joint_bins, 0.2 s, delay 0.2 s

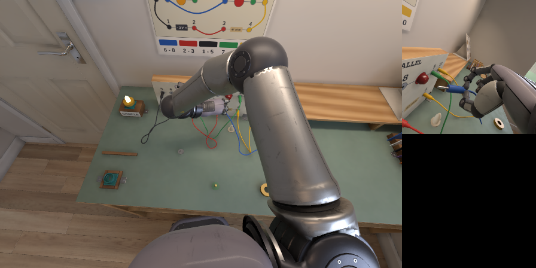R joints 114 -2 33 91 95 100 3, 498 -145 183, 32 -50 -80, -25 -86 44, 0, tips 13 30 90, 20 41 92, 6 38 53, -8 36 47. Torso joints 826. Base. Head -8 60. Camera 117 -10 682, 50 -7 -87, -14 -99 0

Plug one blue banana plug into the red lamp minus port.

117 125 124 112 125 125 122 1 128 128 128 128 128 128 128 128 128 128 128 128 128 128 128 128 128 128
